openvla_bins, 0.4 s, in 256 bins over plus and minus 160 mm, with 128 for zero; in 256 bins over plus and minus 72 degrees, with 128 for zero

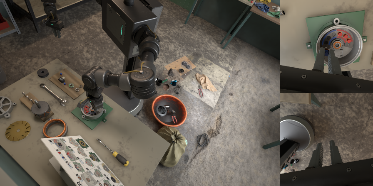R -612 -429 1200, -19 55 81, -94 -35 2, 18. L -265 90 951, -20 55 81, -55 -74 37, 11. Base. Camera 973, 18 -55 -81

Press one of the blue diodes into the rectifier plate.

128 128 128 128 128 128 41 124 142 147 128 128 128 1 128 128 128
